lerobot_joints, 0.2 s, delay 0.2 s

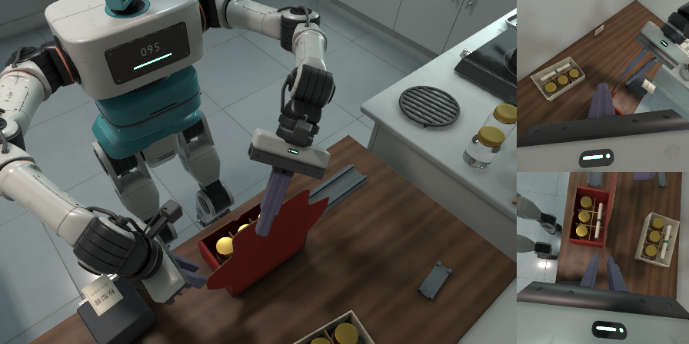R joints 106 26 -110 46 -48 84 -73, 618 -183 222, 0 41 -91, 100 0 0, 21. L joints 101 11 -81 51 -72 68 4, 652 -50 313, 27 -59 -76, -64 -70 31, 0. Torso joints 347. Base. Camera 942 -273 928, -50 37 -78, 60 80 0
{"right_j1.pos": 106.1, "right_j2.pos": 26.2, "right_j3.pos": -109.6, "right_j4.pos": 46.4, "right_j5.pos": -48.3, "right_j6.pos": 84.2, "right_j7.pos": -73.1, "right_grip.pos": 17, "left_j1.pos": 100.7, "left_j2.pos": 10.7, "left_j3.pos": -81.2, "left_j4.pos": 51.4, "left_j5.pos": -72.4, "left_j6.pos": 67.8, "left_j7.pos": 4.1, "left_grip.pos": 0, "t1.pos": 347.2, "forward.pos": 0.0, "left.pos": 0.0, "turn_left.pos": 0.0}

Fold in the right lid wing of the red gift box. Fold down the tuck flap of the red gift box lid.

{"right_j1.pos": 105.4, "right_j2.pos": 26.1, "right_j3.pos": -109.5, "right_j4.pos": 47.1, "right_j5.pos": -48.6, "right_j6.pos": 82.9, "right_j7.pos": -72.7, "right_grip.pos": 17, "left_j1.pos": 100.3, "left_j2.pos": 11.2, "left_j3.pos": -81.5, "left_j4.pos": 52.7, "left_j5.pos": -72.8, "left_j6.pos": 67.0, "left_j7.pos": 4.6, "left_grip.pos": 0, "t1.pos": 347.1, "forward.pos": 0.2, "left.pos": -0.1, "turn_left.pos": 0.0}
